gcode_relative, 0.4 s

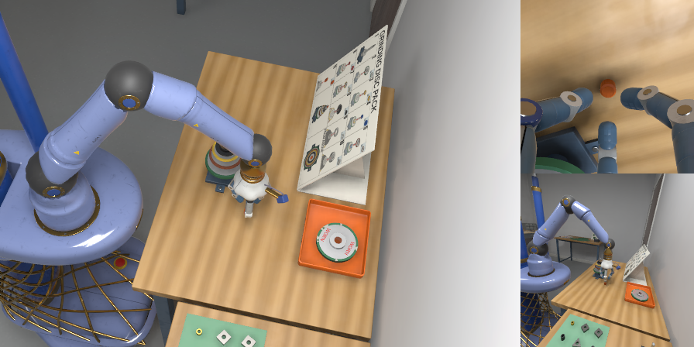R 497 125 54, 0 0 -100, -78 -63 0, 30, tips 0 -23 147, 19 11 147, -20 12 147. Base. Camera 559 -595 1402, -3 52 -86, 98 19 8

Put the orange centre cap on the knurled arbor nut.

G91 G1 X-1.0 Y-1.1 Z-21.8 A0.0 B0.0 C0.0 S29.8
